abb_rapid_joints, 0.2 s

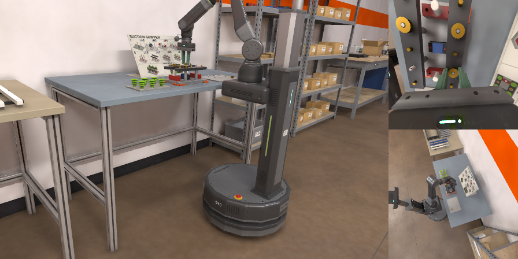R joints -30 31 101 0 48 110, 451 155 963, 0 0 -100, 99 17 0, 25. Torso joints 490. Base. Camera -880 1415 1153, 66 -68 -33, -70 -71 5
MoveAbsJ [-30.3,31.2,100.7,0.4,48.1,110.3], vmax, fine, tool0;
g_MoveTo 24.8;
Set_torso [490.5];
Set_base [0.0,0.0,0.0];

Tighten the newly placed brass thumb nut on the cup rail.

MoveAbsJ [-30.3,31.1,100.7,0.3,48.0,139.7], vmax, fine, tool0;
g_MoveTo 0.3;
Set_base [-0.1,0.0,0.0];
